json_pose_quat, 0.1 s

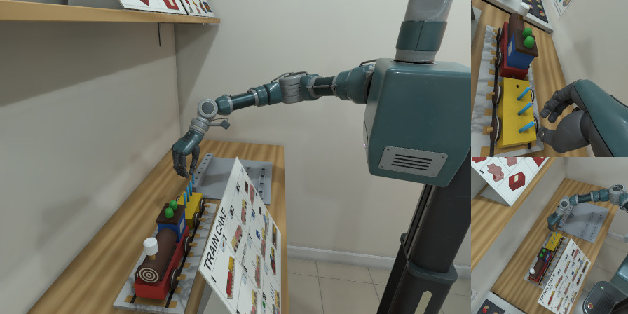R 614 -74 153, 0 8 -100, 33 94 8, 13, tips 15 33 124, 23 60 125, 6 61 125, -10 40 66, -21 39 60. Base. Camera 191 674 615, 29 -86 -43, -94 -33 3
{"arm": {"position": [0.614, -0.074, 0.153], "rotation": [0.007, -0.165, -0.985, -0.040], "gripper": 0.013, "thumb": [0.015, 0.033, 0.124], "index": [0.023, 0.060, 0.125], "middle": [0.006, 0.061, 0.125], "ring": [-0.010, 0.040, 0.066], "little": [-0.021, 0.039, 0.060]}, "base": [0.000, 0.000, 0.000]}

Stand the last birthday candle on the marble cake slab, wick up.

{"arm": {"position": [0.633, -0.127, 0.138], "rotation": [0.004, -0.165, -0.986, -0.037], "thumb": [0.015, 0.033, 0.125], "ring": [-0.010, 0.040, 0.065]}}
